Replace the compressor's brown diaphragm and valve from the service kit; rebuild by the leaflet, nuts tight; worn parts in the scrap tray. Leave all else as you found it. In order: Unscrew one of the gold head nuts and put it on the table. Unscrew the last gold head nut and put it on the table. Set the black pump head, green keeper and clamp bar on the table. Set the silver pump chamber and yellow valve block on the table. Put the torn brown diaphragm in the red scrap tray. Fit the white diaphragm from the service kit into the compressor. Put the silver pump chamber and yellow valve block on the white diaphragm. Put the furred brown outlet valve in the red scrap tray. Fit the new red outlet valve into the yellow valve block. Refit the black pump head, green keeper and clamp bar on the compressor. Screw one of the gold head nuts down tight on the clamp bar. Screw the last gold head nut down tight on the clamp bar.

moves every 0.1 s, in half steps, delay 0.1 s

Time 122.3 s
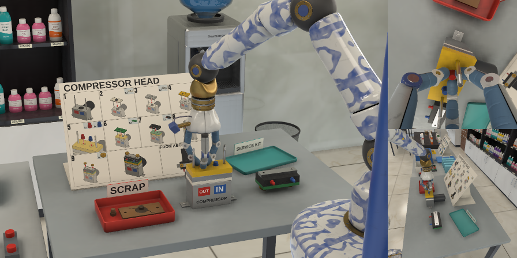C521 R506669631500600500489500599011t500486646i512507646m488507646e563562592

Rt500491501i508504501
Rt500491501i508505501
Ri506503501
R500494500
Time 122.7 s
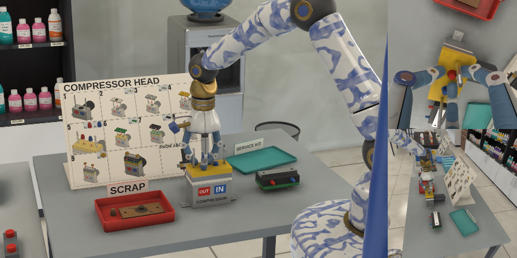C521 R506669631500600500489500599027t500477646i519511646m482510646e563562592

R500480500t500499500i499500500m501499500
R500458500t500505499i493496498m506497498
R502434499t500507498i491495497m507496497
R502432499t500501500i499500500m499501500
